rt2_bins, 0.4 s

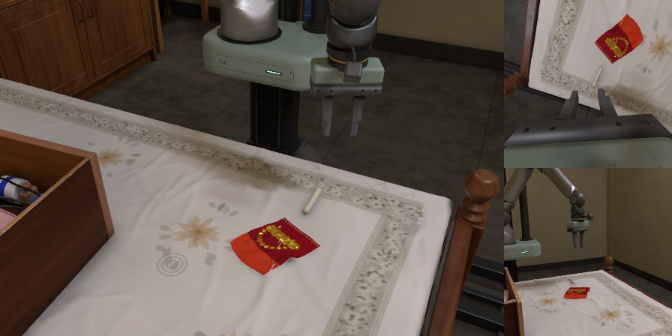R 404 360 192, 0 0 -100, 44 -90 0, 35. Camera 1126 554 638, -72 -37 -59, -45 89 -1

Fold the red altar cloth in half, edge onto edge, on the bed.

0 185 100 95 128 128 172 190
